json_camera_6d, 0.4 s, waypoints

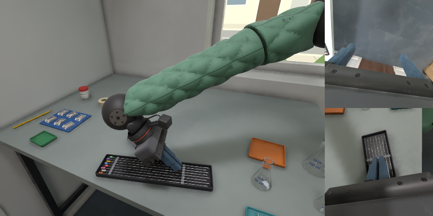R 37 154 502, 66 70 28, -17 50 -85, 4. L -67 139 36, 3 87 50, -34 48 -81, 110. Camera 435, -3 -87 -50
{"right": {"position": [0.037, 0.154, 0.502], "rotation": [0.732, -0.509, -0.452, -0.174, 0.503, -0.847], "gripper": 0.004}, "left": {"position": [-0.067, 0.139, 0.036], "rotation": [0.940, 0.142, -0.311, -0.340, 0.478, -0.810], "gripper": 0.110}}

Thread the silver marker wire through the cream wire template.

{"right": {"position": [0.039, 0.175, 0.514], "rotation": [0.732, -0.514, -0.448, -0.174, 0.494, -0.852], "gripper": 0.007}, "left": {"position": [-0.067, 0.140, 0.036], "rotation": [0.940, 0.143, -0.310, -0.340, 0.479, -0.810], "gripper": 0.110}}
